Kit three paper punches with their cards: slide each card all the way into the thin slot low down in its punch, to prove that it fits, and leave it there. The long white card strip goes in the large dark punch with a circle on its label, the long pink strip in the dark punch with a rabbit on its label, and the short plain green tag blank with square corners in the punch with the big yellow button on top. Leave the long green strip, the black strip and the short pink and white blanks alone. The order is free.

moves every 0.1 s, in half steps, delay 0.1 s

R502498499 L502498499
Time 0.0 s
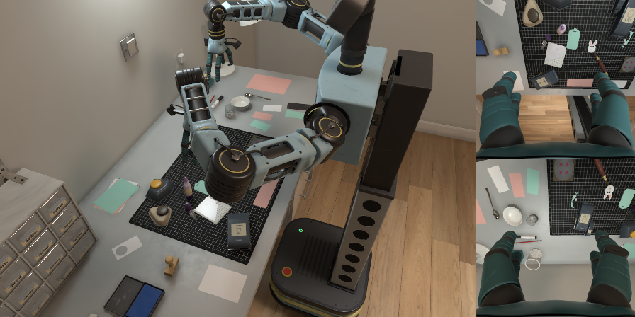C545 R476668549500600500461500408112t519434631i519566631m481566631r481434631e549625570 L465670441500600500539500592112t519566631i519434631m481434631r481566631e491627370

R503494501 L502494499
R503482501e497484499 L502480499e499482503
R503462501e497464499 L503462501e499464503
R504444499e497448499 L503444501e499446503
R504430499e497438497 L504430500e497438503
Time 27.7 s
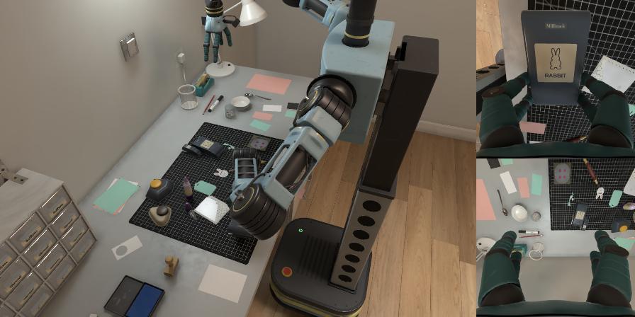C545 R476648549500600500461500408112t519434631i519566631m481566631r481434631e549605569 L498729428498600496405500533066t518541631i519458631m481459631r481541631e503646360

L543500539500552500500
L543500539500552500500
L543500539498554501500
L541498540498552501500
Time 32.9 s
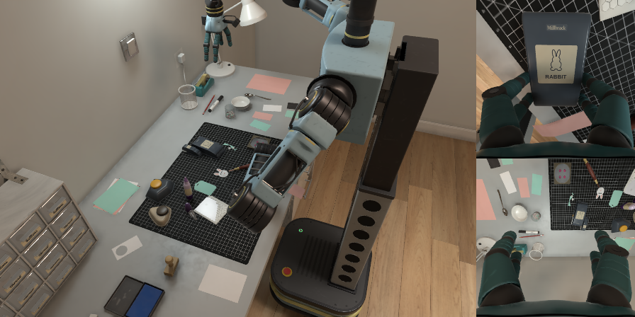C545 R476648549500600500461500408112t519434631i519566631m481566631r481434631e549605569 L511740443495600496441500581066t518541631i519459631m481459631r481541631e501660373

hold
L502494499
L502486499
L502478499
L502472499
L502476499
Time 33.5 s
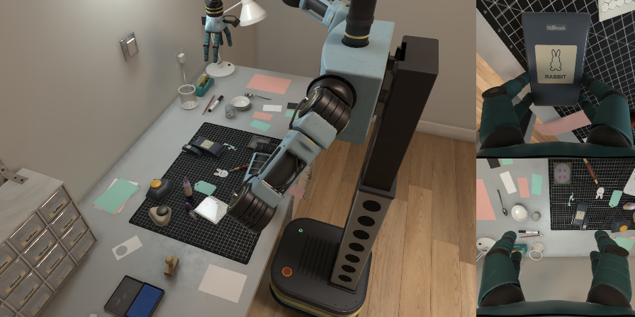C545 R476648549500600500461500408112t519434631i519566631m481566631r481434631e549605569 L511738443496600497441500581066t518541631i519459631m481459631r481541631e501660373

L502482499
hold
hold
hold
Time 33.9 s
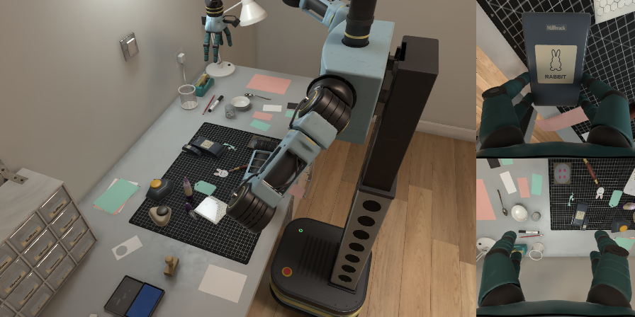C545 R476648549500600500461500408112t519434631i519566631m481566631r481434631e549605569 L511736443496600497441500581066t518541631i519459631m481459631r481541631e501659372

hold
L516476509500514500500
L532456515499526503500
L546454523499540503500
L551468525499546503500
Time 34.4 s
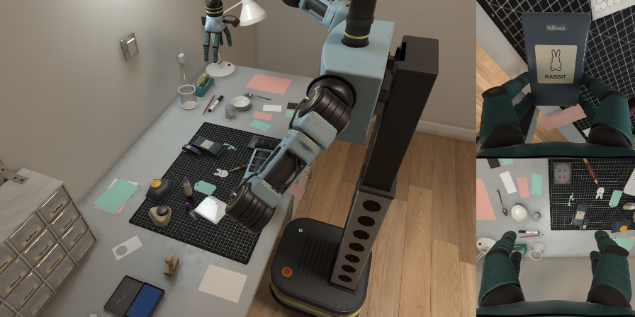C545 R476648549500600500461500408112t519434631i519566631m481566631r481434631e549605569 L513732444495600497447500585066t518541631i519459631m481459631r481541631e500659374

L552486529500550500500
L552494529500550500500
L553498531500550500500e488520546
L554500528500550500500
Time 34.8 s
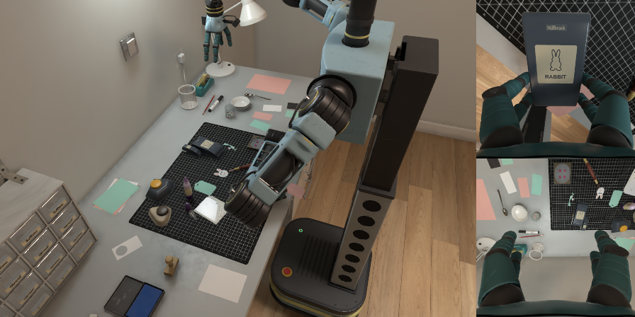C545 R476648549500600500461500408112t519434631i519566631m481566631r481434631e549605569 L521730448494600498471500596066t518541631i519459631m481459631r481541631e499663379

L558500527500550500500
L561500523500552500500
L566500521500552500500
L572500519500550500500
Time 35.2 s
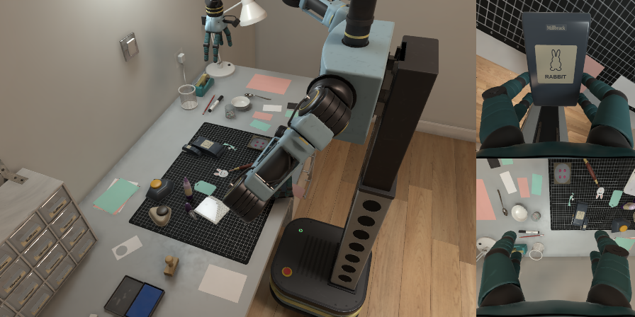C545 R476648549500600500461500408112t519434631i519566631m481566631r481434631e549605569 L528730452494600500494500600066t518541631i519459631m481459631r481541631e498665385

L576500518500550500500
L579500514500550500500
L582500511500550500500
L588502504500548500500
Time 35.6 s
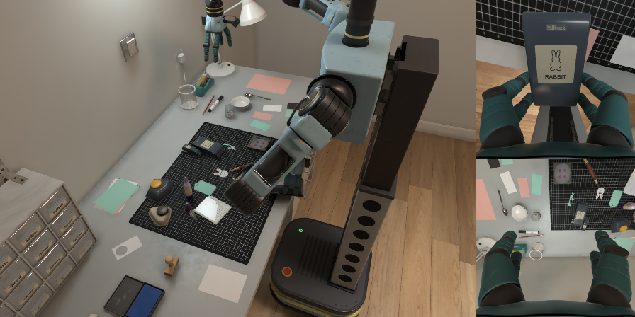C545 R476648549500600500461500408112t519434631i519566631m481566631r481434631e549605569 L539731455494600501521500598066t518541631i519459631m481459631r481541631e499669392

L598504487500536500500e513524560
L611506471e515524565
L620514455e524526561
L621522446e532528565
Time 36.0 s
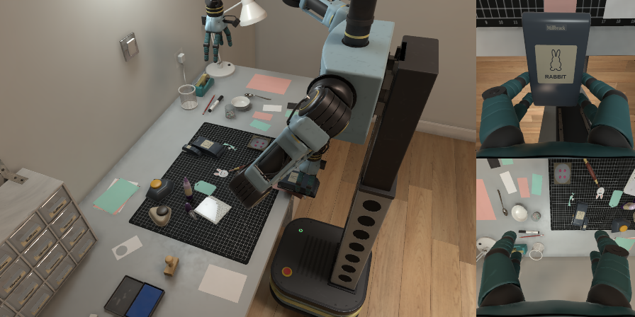C545 R476648549500600500461500408112t519434631i519566631m481566631r481434631e549605569 L556732454494600502542500591066t518541631i519459631m481459631r481541631e502675404

L609536449e531524567
L589546454e525516570
L561554470e519508559
L536554482e510504543
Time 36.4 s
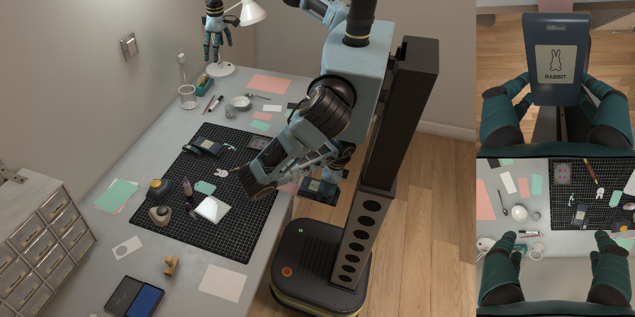C545 R476648549500600500461500408112t519434631i519566631m481566631r481434631e549605569 L572738446494600503542500591066t518541631i519459631m481459631r481541631e507678414

L518542491e506500526
L507526495e501500513
L503512497e498498505
hold
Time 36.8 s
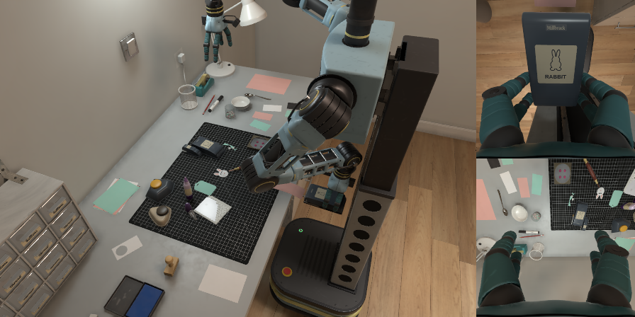C545 R476648549500600500461500408112t519434631i519566631m481566631r481434631e549605569 L575745445494600502542500591066t518541631i519459631m481459631r481541631e508678417

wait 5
L501498497
hold
hold
L496498500501502502500
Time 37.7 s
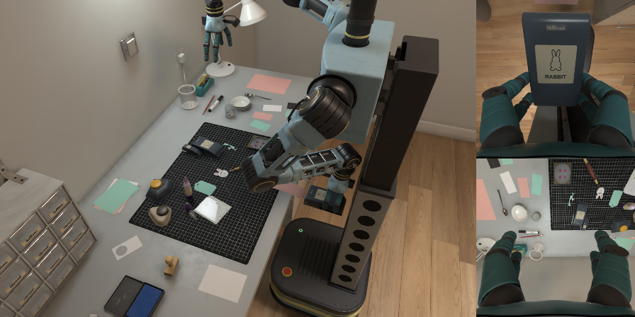C545 R476648549500600500461500408112t519434631i519566631m481566631r481434631e549605569 L575745445495600502542500591066t518541631i519459631m481459631r481541631e508678417

L489500500
L486500501
L484498504
L487498505
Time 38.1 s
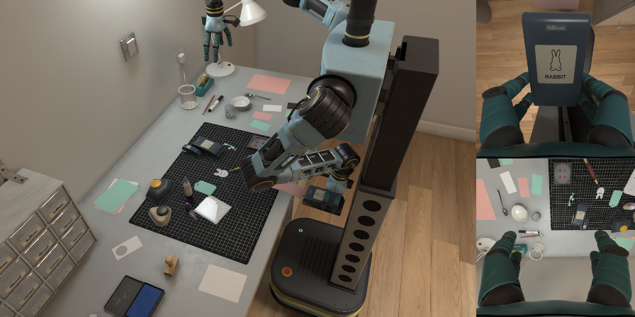C545 R476648549500600500461500408112t519434631i519566631m481566631r481434631e549605569 L573745445495600502543500590066t518541631i519459631m481459631r481541631e506677417

L487498505
hold
hold
hold
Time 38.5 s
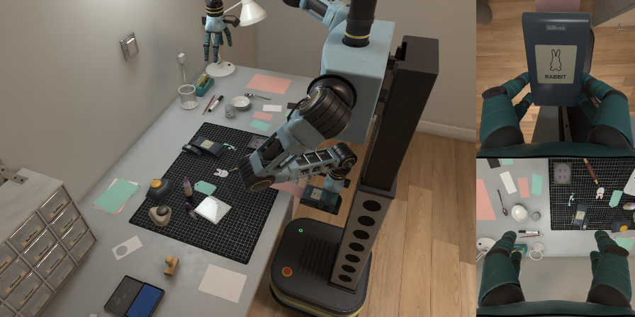C545 R476648549500600500461500408112t519434631i519566631m481566631r481434631e549605569 L572745446494600502543500590066t518541631i519459631m481459631r481541631e505677417

hold
L500492500
L499490503502502499500
L491486506
L484486508
